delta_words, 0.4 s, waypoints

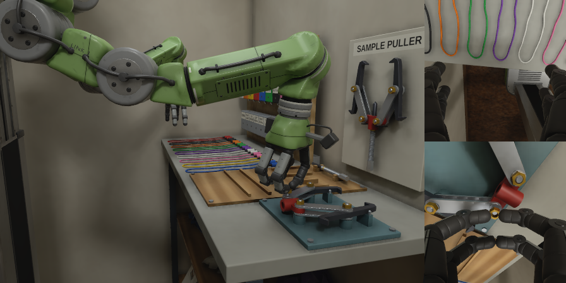R 134 211 617, -11 99 11, -68 0 -73, 8, tips 19 -12 130, 18 12 130, -18 8 128, -18 -8 128. L -137 140 1200, 0 100 0, 31 0 -95, 126, tips 18 74 147, 18 -74 147, -18 -74 147, -18 74 147. Base. Camera 259, 0 18 98, 100 1 0

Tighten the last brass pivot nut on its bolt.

R right 16 down 1 away 5 cw 54 close 8t500508497i500489496m500494498r500506498 L right 0 B500500500
